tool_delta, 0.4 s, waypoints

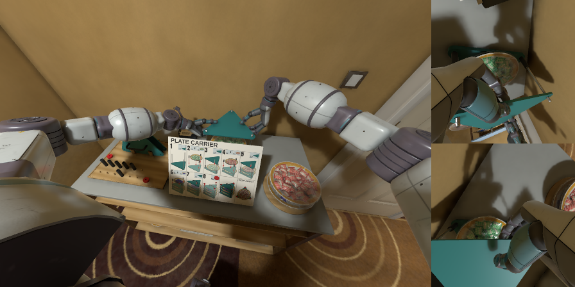R 166 503 630, -78 62 8, 61 78 -14, 31, tips 21 32 154, 30 84 154, 6 84 154. L -2 517 661, 97 -19 17, -19 -98 -1, 1, tips 22 -46 153, 30 -67 154, 6 -68 154. Base. Head 22 46. Camera 708, 0 72 70, 100 0 0

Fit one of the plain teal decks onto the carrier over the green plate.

R499494506500500500501t500500500i500500500m500500500 L500500500500500500499t502479492i499511495m500507497 B500501500
